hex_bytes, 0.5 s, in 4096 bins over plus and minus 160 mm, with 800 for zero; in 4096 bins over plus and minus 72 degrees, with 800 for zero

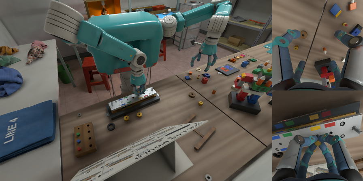R -2 488 511, 2 100 -1, 85 -2 -53, 8, tips 0 -10 122, 10 0 122, 0 12 123, -11 0 122. L 365 392 626, -1 100 1, -1 -1 100, 94, tips 0 54 123, 54 0 123, 0 -54 123, -54 0 123. Base. Camera 576, -2 68 73, 100 3 0

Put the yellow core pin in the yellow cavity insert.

8067FE8D1800800800FFF800800800800800800800800800800800800800800800800800800413800800800800800800800800800800800800800800800
